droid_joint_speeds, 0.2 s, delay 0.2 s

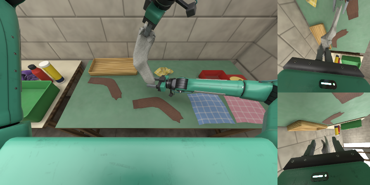R joints 76 53 -106 112 -142 0 -148, 575 -83 162, 41 84 -36, -90 43 -1, 59. L joints 125 6 -96 90 95 -98 143, 571 -40 491, 46 24 -85, -82 49 -30, 8. Torso joints 681. Base. Head 0 54. Camera 128 -2 662, 58 0 -81, 0 -100 0

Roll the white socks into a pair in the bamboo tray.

[0.01, 0.00, -0.01, -0.01, 0.01, -0.01, 0.01, 0.55, -0.04, -0.05, -0.01, 0.01, -0.02, 0.02, 0.06, 0.96, 0.000, 0.000, 0.000, 0.00, 0.00, 0.00]
